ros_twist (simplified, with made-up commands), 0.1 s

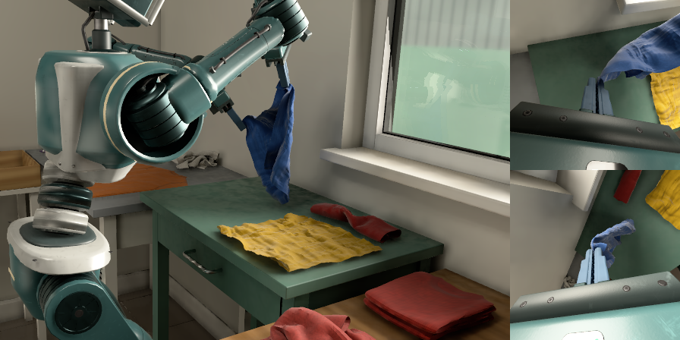R 545 57 1182, 43 16 -89, -66 -62 -42, 2. L 517 221 1036, 56 -27 -78, -44 -90 -1, 2. Base. Camera -340 -1106 1291, 55 80 -24, 83 -56 4

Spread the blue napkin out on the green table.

right_twist: {linear: {x: 0.009, y: -0.009, z: -0.022}, angular: {x: -0.19, y: -0.04, z: 0.40}}
right_gripper: {position: 0.000}
left_twist: {linear: {x: 0.024, y: 0.078, z: 0.056}, angular: {x: 0.08, y: 0.14, z: -0.64}}
left_gripper: {position: 0.003}
cmd_vel: {linear: {x: 0.000, y: 0.000}, angular: {z: 0.00}}
